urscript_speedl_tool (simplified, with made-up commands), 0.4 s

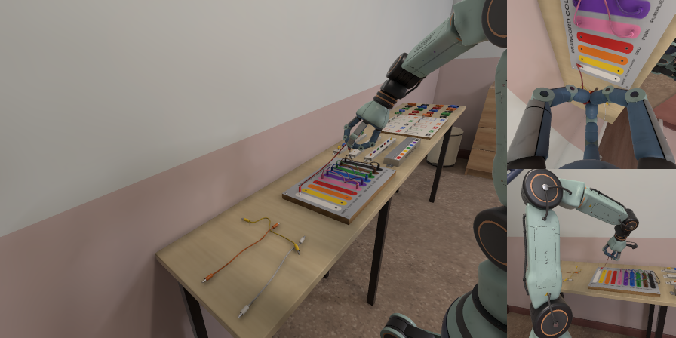R 275 306 757, -53 84 5, 31 25 -92, 4, tips 0 -11 133, 6 3 131, -10 6 133. Base. Camera 495, -4 42 91, 100 9 0

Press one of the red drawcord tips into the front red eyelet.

speedl(in_tool([0.185, 0.128, 0.073, 0.12, -0.10, 0.46]), a=5)
rq_move(255)
set_thumb([0.000, 0.000, 0.000])
set_index([0.000, 0.000, 0.000])
set_middle([0.000, 0.000, 0.000])
set_base([0.000, 0.000, 0.000])
